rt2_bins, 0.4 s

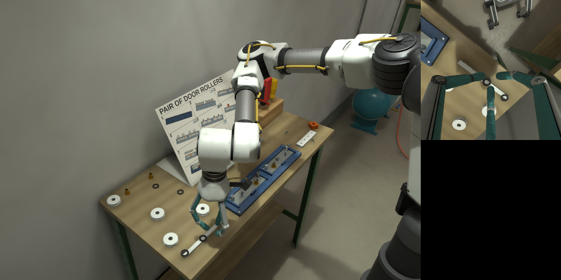R 437 -239 76, 0 -1 -100, 73 68 -1, 24, tips 0 -18 199, 16 9 199, -16 9 199. Base. Camera 591 305 801, -21 -78 -60, -96 27 -1

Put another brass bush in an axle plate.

0 176 71 123 125 128 151 220 128 128 128 128 128 128 128 128 128 128 128 128
